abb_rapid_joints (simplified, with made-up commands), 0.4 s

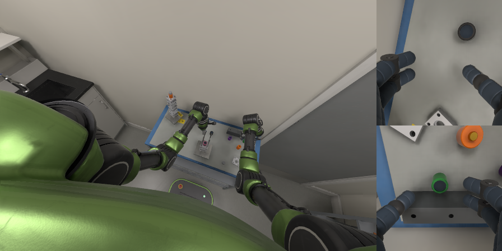R joints -4 17 76 -40 -92 -93, 580 -255 75, 0 0 -100, -9 100 0, 58, tips 0 -39 145, 12 37 146, -12 36 146. L joints -14 14 83 20 -109 24, 568 55 89, 40 -17 -90, -91 -21 -37, 57, tips 0 38 145, 12 -37 147, -12 -37 147. Torso joints 772. Base. Camera 97 22 910, 46 17 -87, 34 -94 0
T_ROB_R: MoveAbsJ [-4.2,17.5,75.9,-39.8,-91.9,-92.7], v10, fine, tool0;
T_ROB_R: g_MoveTo 58.0;
T_ROB_R: Set_thumb [0.0,-38.6,145.0];
T_ROB_R: Set_index [11.5,36.6,146.3];
T_ROB_R: Set_middle [-11.5,36.5,146.4];
T_ROB_L: MoveAbsJ [-13.8,14.2,83.4,19.9,-108.8,23.6], v10, fine, tool0;
T_ROB_L: g_MoveTo 57.3;
T_ROB_L: Set_thumb [0.0,37.5,145.3];
T_ROB_L: Set_index [11.5,-36.6,146.6];
T_ROB_L: Set_middle [-11.5,-37.2,146.8];
Set_torso [771.6];
Set_base [0.0,0.0,0.0];

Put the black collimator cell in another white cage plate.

T_ROB_R: MoveAbsJ [-4.2,17.4,76.0,-39.8,-91.9,-92.8], v10, fine, tool0;
T_ROB_R: g_MoveTo 58.1;
T_ROB_R: Set_thumb [0.0,-38.8,145.0];
T_ROB_R: Set_index [11.5,36.9,146.4];
T_ROB_R: Set_middle [-11.5,36.5,146.5];
T_ROB_L: MoveAbsJ [-16.5,23.4,68.7,34.4,-105.3,58.2], v150, fine, tool0;
T_ROB_L: g_MoveTo 57.9;
T_ROB_L: Set_thumb [0.0,37.1,145.4];
T_ROB_L: Set_index [11.5,-36.2,146.7];
T_ROB_L: Set_middle [-11.5,-36.8,146.8];
